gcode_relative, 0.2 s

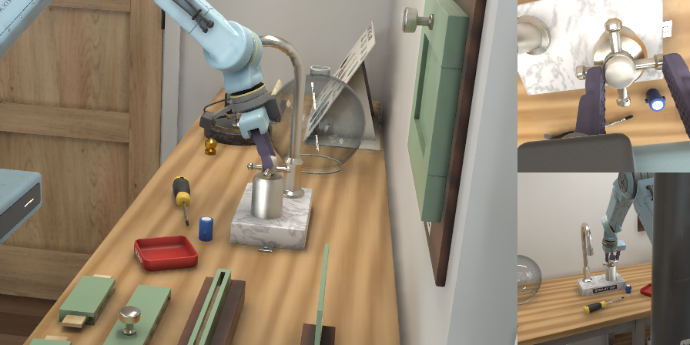R 670 31 990, 38 1 -93, 3 -100 0, 44. Base. Camera 791 -1356 1415, -9 94 -32, 99 12 6

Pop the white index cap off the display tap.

G91 G1 X0.0 Y0.0 Z0.0 A0.0 B0.0 C0.0 S16.9
